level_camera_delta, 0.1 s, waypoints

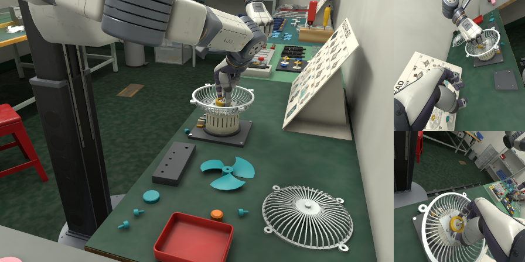R 75 360 842, 1 100 -1, -25 1 97, 22, tips 15 21 124, 15 70 125, 7 45 63, -10 43 56, -22 42 50. L 186 268 1077, 0 100 -1, -19 1 98, 24, tips 15 -27 124, 24 -66 126, 7 -67 125, -10 -41 66, -21 -39 60. Base. Camera 459, 0 48 88, 100 0 0

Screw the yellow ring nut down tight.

R500503500500520500485t503523494i503480494m500500500r500500500l500500500 L500500500500502499501t500500500i500500500m500500500r500500499l500500500 B500500500
